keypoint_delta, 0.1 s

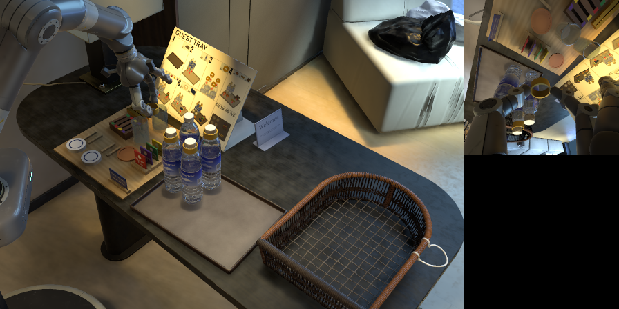R -231 932 1292, 29 96 3, 17 -8 98, 37, tips 0 -33 176, 30 111 167, 0 27 178, -30 111 167. Base. Camera 1934, 1 66 75, 100 -2 0

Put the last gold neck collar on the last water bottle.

R551474476504498518495500490t500503500i500500500m500496499r500500500 B500500500
